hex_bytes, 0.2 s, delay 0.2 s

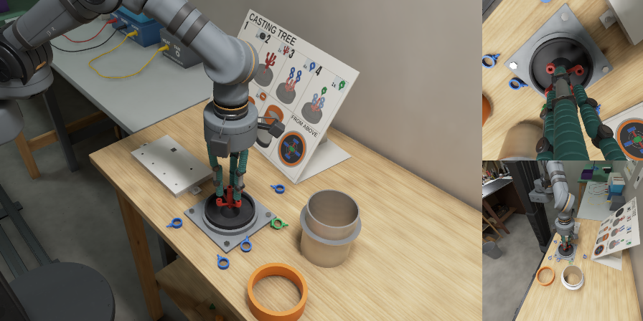R -19 636 634, -2 100 -1, -69 -1 72, 29. Base. Camera 1575, 0 66 75, 100 -1 0

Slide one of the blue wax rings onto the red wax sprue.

803801764800800800C62800800800
